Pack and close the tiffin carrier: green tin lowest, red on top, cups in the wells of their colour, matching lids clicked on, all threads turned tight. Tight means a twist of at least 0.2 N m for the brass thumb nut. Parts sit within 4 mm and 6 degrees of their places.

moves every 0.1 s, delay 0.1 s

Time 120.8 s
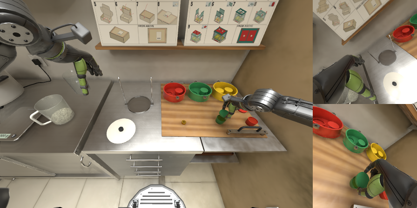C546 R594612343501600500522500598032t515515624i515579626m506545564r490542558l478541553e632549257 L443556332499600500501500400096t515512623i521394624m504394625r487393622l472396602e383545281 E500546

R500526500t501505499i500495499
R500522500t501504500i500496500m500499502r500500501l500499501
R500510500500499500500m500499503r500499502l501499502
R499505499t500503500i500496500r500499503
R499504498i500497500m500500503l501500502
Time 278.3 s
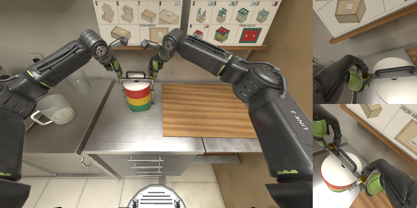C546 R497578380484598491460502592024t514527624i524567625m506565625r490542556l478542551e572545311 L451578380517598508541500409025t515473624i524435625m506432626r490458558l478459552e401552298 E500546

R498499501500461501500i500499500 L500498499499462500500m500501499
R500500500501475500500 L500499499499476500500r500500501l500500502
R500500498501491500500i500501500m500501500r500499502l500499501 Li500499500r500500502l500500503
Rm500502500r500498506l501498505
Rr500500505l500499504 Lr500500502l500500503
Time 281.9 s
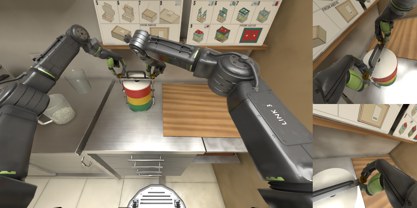C546 R497578380486598512565500576021t513527624i524564625m506563625r491542557l478541551e552538312 L451578381514598487435499424020t515473624i523439624m506436624r490459556l478458551e407554302 E500546

R501499498500455500500t500499500m500501500 L501499495500456500500
R501500499499455501500m500501500r500499502l500499503 L501499497500455500500e494499496
R502499500499455501500t501500500 L501499498500456499500m500501500
R501499500500456501500l501499502e515513499 L502499498500457499500
R500499500500457501500r500500502l501500501 L502498499500457500500
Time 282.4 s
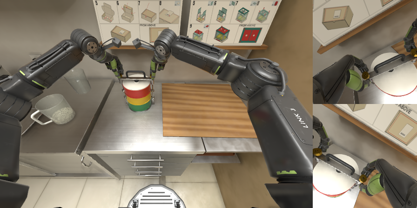C546 R497578380483598497490502599025t514526624i524567625m506566625r491540558l478540553e570543312 L451578380519598502511500401022t514472624i523436625m506433625r490459556l478458551e399553297 E500546

R499499501500458501500l500500501 L501498499500457501500m500502500
R499500501500458501500 L500499499500458500500
R499499500501469501500r500500501 L501499499500469500500
R499499499501486501500m500501500r500500502l501499502
Rr500499503l501499504 L500498498499497500500
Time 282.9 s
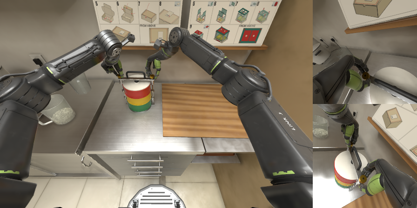C546 R496579380488598485425501567025t514526624i524566625m506566625r491540560l478540554e565549313 L451579381513598515575500434022t514472624i523436625m506434625r490459556l478458551e410550304 E500546

Ri500501500 L500498498
Rr499500502
Rr499500502l500500502
Rt501505500i500496500m500496501r500501503 Lt501499500i500499500r500501510l501503509
R501499498500502500500 L501499499500502500500t502483495i499506498m500508497r500501508l501503507
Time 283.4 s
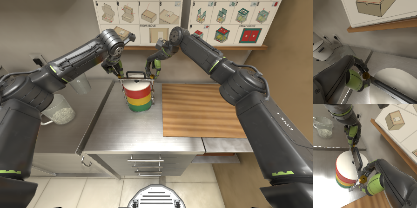C546 R496579380488598485424501564026t514526624i524567625m506567625r490540564l479539559e564549313 L451578381513598515577500436022t514472624i523436625m506434625r490459556l478458551e412550305 E500546

R501499497500508500500t500501500i500496500 L500499499500508500500t504468487i498514495m500515493r500500503l500501503
R502499496500522500500t501510497i499497499m500498498r500500499l500500499 L500499498500521500500t505460480i498519493m499520491r500500497l500500497
R502499495500534500500t503520494i499493498m500493496r500500497l500500497 L500499497500534500500i498516494m499519491r500500497
R502499495500539500500t504524491i498490496m500490494l501500497 L500499497500540500500t504463481r500500497l501499498e475506485
R501498496500542500500t504525490i498486495m500487494r500500497 L500499497500542500500t502467484i497515494m500518492r500500497l501499498
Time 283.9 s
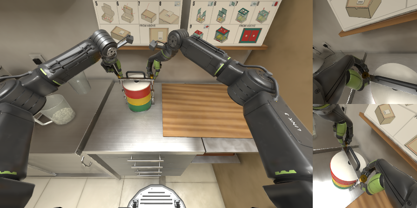C546 R496579379485598489447501585018t514532624i524565625m506564625r490540565l479539559e571548312 L451579380516598510554500416014t516467623i524439624m505436624r490460561l479461555e405552301 E500546

R500498496500543500500t504523491r500500497l501501497 L500499497500543500500t501472488i498513495m500515494l501499498
R500498496500544500500t504525489i498485494m499487494 L500499498500544499500t500477490i498510496m500513495r500499498l500499498e491503494
R500497497500545500500t504525490i497485495r500500497l500500498 L500499498500545499500t499480493i499509497m501511496
R500497498500545500500t504523491i497486495m499488495r500500497l500500498 L500499499501545500500t499483494i499507498m501509497r499499498l500499499
R501497499500545500500e452491501 L501499501501545500500t499485495m500510496r499499499l500499499
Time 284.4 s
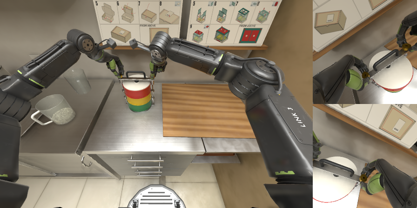C546 R497579379482598504525500597016t514533623i524565625m506563624r491540560l479540554e565541312 L451579380518598494476499403015t516467623i523438624m506435625r490459558l479459552e399553297 E500546

R502497499500542500500t504522492i498487496m500490496r499501498l500501498 L503499501500541499500t499485495i499506498
R503497500500525499500t503521492i499488496m500491496r499501498 L503499500500525499500m500509497r500498499
R503498500500508499500t503520492 Lt499483494i499507498m500509497
Rt503519493i498489497m500492497r500501499l500501499 Lt499479493i498508498m500511496
Rt503518494i498490497 Lt499478491i498509497
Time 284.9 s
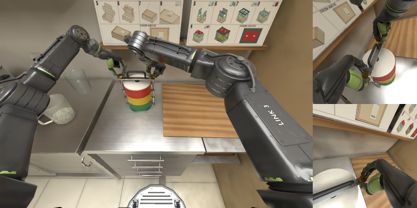C546 R497579379488598513573500569016t515532624i524564625m506563624r490541557l479541552e549539312 L451579380514598486428500430016t516468624i524439624m506436625r490457556l478458551e409553303 E500546

Rt502513496i499493498m500495498 L502499499t499484495i499506498m500508497
R503498500500497500500t500504499i500498499m500499499 L502499500500497500500t500495499i500502499m500502499
R503498502500490500500t500499500i500501500m500501500r500499500l500499501 L502499501500491500500t500501500i501498500m500499500
R502498501500475501500t500498500i500502500m500503500 L501499500500476501500t500502500i500497500m500497500
R502499499499462501500e540504501 L500500498500462501500m500498500e475499484
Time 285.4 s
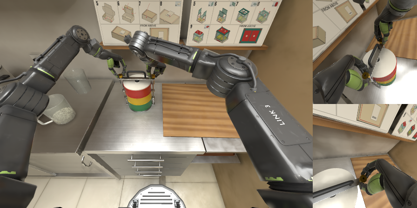C546 R497578380487598513568499573020t515529624i524564625m506563624r490541557l478541551e551539312 L452579381515598487433500426018t516471624i524439624m506436625r490457556l478458551e408554302 E500546

R502500498499456500500 L501499496500456500500i500499500
R502499498500455500500i500499500m500499500 L502498496500456499500
R501499499500454501500t499502499m500499500e528511498 L502499497500456499500
R501500500500455501500 L502499498500456500500m500501500
R500500500500456501500t500501500e508512500 L502498498500457500500
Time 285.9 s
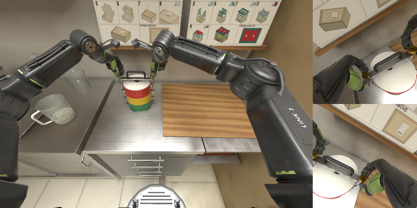C546 R497578380483598498497501600022t515529624i524566625m506565624r490541557l478541552e570542312 L451579380519598500505499400022t516471624i524436624m506433625r490457556l478458551e398551296 E500546

R499499500500457502500i500498499 L501498499500458500500e524497516
R499498500500459502500i500497499 L501498499500459500500
R498499500500464501500 L501499499500464500500
R499499499500478501500i500498500 L500498499500479500500
L500499498499493500500
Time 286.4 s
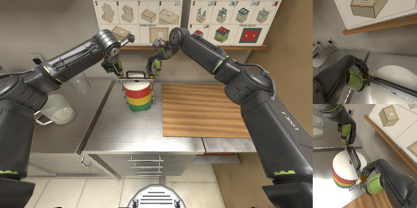C546 R496578380488598485428502570021t515529624i524565625m506565624r490541557l478541552e565548313 L451578381513598515573500431021t516472624i524436624m507434625r490457556l478458551e410549304 E500546

R500499498
hold
Rt500499500i499501500m500500501r500500509l501498508 Lt499499500i500499501m500501500r500503510l501503508
R500499498500502500500t502516495i498493498m500494498r500500508l501499506 L501499499500502500500t501483495i499505499m499508497r500503509l501503507
R501499498500508500500t504532487i497485495m499486494r500501503l501500502 L500499499500508500500t503468487i498514495m499515493r500501504l500501503
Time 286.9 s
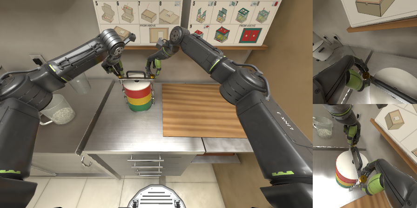C546 R496578380488598484424501565021t515529624i524565625m506565625r490540559l478540554e564548313 L451578381512598515577500436021t516471624i524436625m506434625r490458558l479459553e412549305 E500546

R502499497501522500500t506541480i497480493m499482491r500500497l501500497 L500499498500522500500t505460480i497518493m499520491r500500497l500500498
R502499495501534500500t506538481r500500497l501500498 L500499497500534500500t504463481r500500497e475503486
R501499495500539500500t506536482i497479492r500500497l500500498 L500499497500539500500t503465483r500500497l501499498
R500499495500542500500t505532485i497480493m500485493r500500497l500500498 L500499498500542500500t501468485i498516494m499518492r500500497l501499498
R500499495500543500500t505528488i498484495m500487495l500500498 L499499498500543499500t500472487i498513495m500515494l501499498
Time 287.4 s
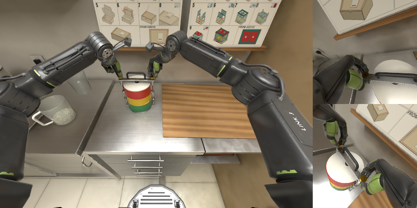C546 R497580380484598490453501588015t514533623i523565625m505562624r490541561l479539555e572546311 L451580380517598508548499412015t517466623i523438624m506436624r490460561l479461555e402552299 E500546

R500499496499544500500t504523491i499487496m500490496r500501497l500501498 L499499498500544499500t499476490i499511496m500513495r500499497l500500498
R499499497499545500500t503519494i499489497m500492497l500501498 L500499499501545500500t499480492i499509497m501511496l500500498
R500499498500545499500t503515495i498490497m501493497 L500499500501545500500t498483494i499508498m500510497l500499498
R500499499500545499500t503513496i498492498m501495498r499501499l500501499 L501499501500545500500t498484495i499507498m500509497r500499499l500499499
R501499499499541500500t503511497i499493498 L503499501500541499500t498485495i499507498m500510496
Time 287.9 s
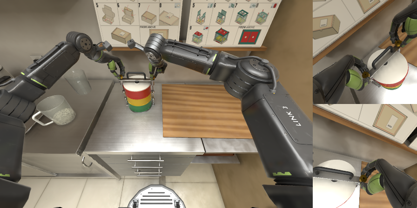C546 R497580380483598508541500591016t514532624i524564625m506563625r490541557l479540552e561540312 L451580380517598492460499408016t517467623i524438624m506435625r490459557l479460552e400556298 E500546

R502499499499525500500i499493498r499501499l500501499 L503499500500525499500t498486495i499506498m500509496r499499499l500499499
R502499499500509500500t504515496i499492498r500501499 Li499505499m500508497r499499499
R502499499500502500500t504516495m499494498 Lt498484494
Lt498480493i499507498m500510497r500499500
Ri498492497 Lt499479492m500510496
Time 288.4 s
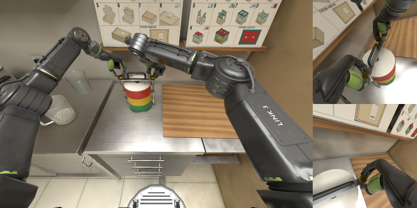C546 R497580380487598514573500569017t513531624i524563625m506563625r490543556l478542551e549540312 L451580380514598485428500431016t516469624i523439625m506436625r490457556l478458551e409555303 E500546

Rt503511497i499495498m500496498 L502499500t499485495i499505498m500508497
R502499500499497500500t501503500i500498500m500499500 L502499501501497500500t500496499i500501500m500502499
R503499501500490500500t500499500i500501500m500501500 L502499501500491500500t500501500i500498500m500499500r500501500
R502500500500476500500t500497500i500503500m500503500 L501499499500476500500t500502500i500497500m500497500
R502500499500462500500 L500500497500462501500
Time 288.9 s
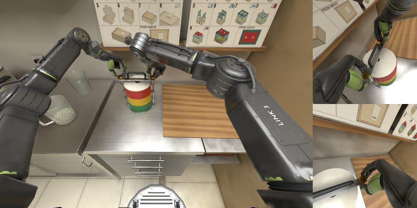C546 R497580380487598513570500571019t514530624i524564625m506563625r490543556l478542551e551540312 L451580381514598486431500428018t515470624i524439625m507436625r490457556l478458550e408555303 E500546

R502499499500456500500 L501499496500456500500
R502498499500455501500e535508498 L502498496500455500500t501499500
R502499499500455501500 L502498497500456500500m500501500
R502499499500456501500r500499502l500499501e519508498 L501499498500457499500
R501499500500457500500t501500500m500501500r500499504l500499504 L502499498500457499500m499502500
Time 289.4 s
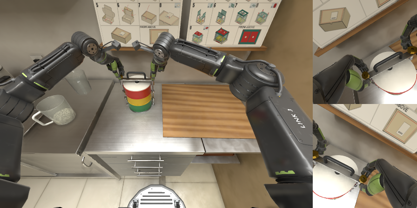C546 R497580380482598500505501600024t514527624i524567625m506566625r490543556l478542551e570544312 L451580380518598499496500400022t516471624i524436625m507432625r490458556l478458550e399554297 E500546

R500498501500458501500l500499503 L501498499500458500500m499503499
R499499501500459501500r500500503l500500503 L500498499500459500500
R499499501500464501500 L500498499500463500500m500503499
R499499500501478501500r500500503 L501498499500478500500m500501500
Rl500500502
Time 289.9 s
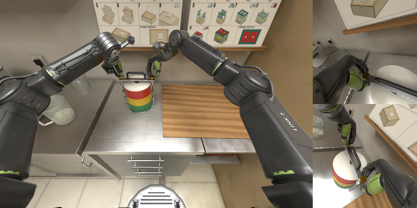C546 R496580381487598485428501570025t515527624i524567625m506567625r490542560l478541555e566549313 L451580381513598515573500431021t516471624i524436625m506434625r490458556l478458550e410552304 E500546

Rm501500501
Rr500500502
R501499498l501500501
Rt500501500i499499500m500498500r500499503l501498503 Lt499500500i500498501m501500500r500500502l500501502
R501499498500501500500t501505499i499498500m500497499 L501499499499501500500t500492498i500502500m500504499r500502510l501503509
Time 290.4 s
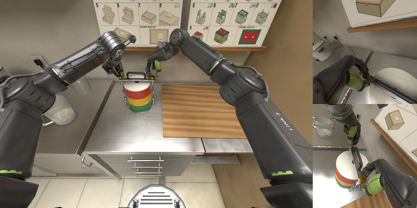C546 R496580381488598485424500565025t515527624i524567625m507567626r490542564l478541557e564550313 L451580381512598515577500436021t516471624i524436625m506434625r490458556l478458550e412552305 E500546

R501499498500504500500t502519495i499491498m499491497r500499499l501499500 L500499499500504500500t502475492i498510497m500511496r500501507l501502506
R501499497500514500500t501508498i500497499m500496498r500499500l501500500 L500499499500514500500t504462482i497518493m499518491r500500501l501500501
R501498496500528500500t502521493i499490497m499491496r500500498l500501498 L500499498500528500500t504462480i498517493m499520490
R501498495500537500500t505534484i497483493m499484492r500500497l500500497e519487496 L500499498500538500500t503465483i498516494m499519492r500500497
R501498494500541500500t505534484i497482493m499483492l501500497e510487497 L500499497500541500500t502470486i498513495m499517493r500500497l500500498
